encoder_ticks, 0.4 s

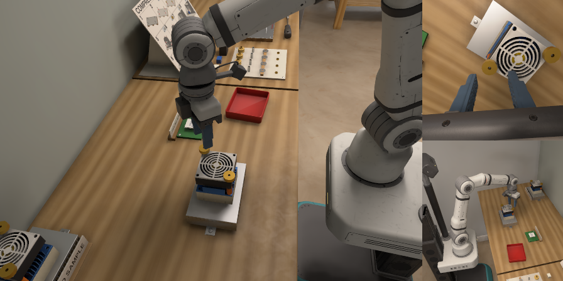R joints -24 12 101 0 67 163, 493 194 184, 0 0 -100, -66 75 0, 42. Torso joints 360. Camera 324 642 650, 22 -67 -71, -96 -26 -6
1775,2180,3196,2050,2814,3900,42,360

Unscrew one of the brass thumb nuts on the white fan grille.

1782,2189,3213,2050,2789,3898,42,360
